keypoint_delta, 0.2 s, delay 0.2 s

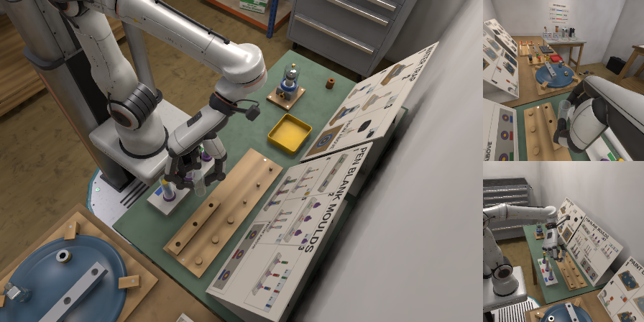R -62 668 335, 12 87 -47, -97 0 -23, 9, tips 24 44 154, 25 86 157, 9 64 89, -14 62 79, -31 59 72. Camera 802, 5 85 52, 100 -6 0

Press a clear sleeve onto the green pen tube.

R498481596495501503513501506t502519492i504481490m500499500r500500500l501500500
